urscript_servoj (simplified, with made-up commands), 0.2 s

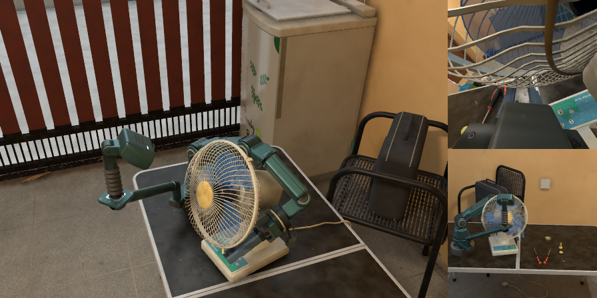R joints 20 56 61 118 -92 -33, 228 -282 122, -54 -75 -40, -62 67 -41, 24. Camera 544 -983 947, -36 76 -55, 90 43 0
servoj([0.3507, 0.9795, 1.0568, 2.0556, -1.6128, -0.5767])
rq_move(178)

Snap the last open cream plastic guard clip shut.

servoj([0.3558, 0.9916, 1.0492, 2.0535, -1.6437, -0.5830])
